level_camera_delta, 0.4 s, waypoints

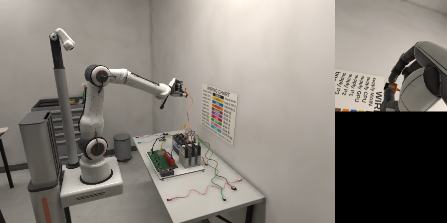R 129 313 1489, 87 28 41, -34 -27 90, 6, tips 25 46 156, 27 83 158, 9 64 89, -14 61 80, -31 59 73. Base. Camera 814, 0 29 96, 100 1 0

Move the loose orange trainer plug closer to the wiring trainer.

R475538348467483531494t502519492i502484490m500500500r500500500l501500500 B500500500
